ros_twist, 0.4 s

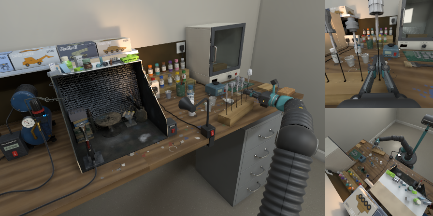R 61 -716 101, 84 -54 7, -55 -84 0, 0. Camera 232 297 520, 27 -84 -46, -96 -27 -8

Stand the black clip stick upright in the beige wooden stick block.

twist: {linear: {x: -0.001, y: 0.000, z: -0.025}, angular: {x: 0.00, y: 0.00, z: 0.00}}
gripper: {position: 0.000}
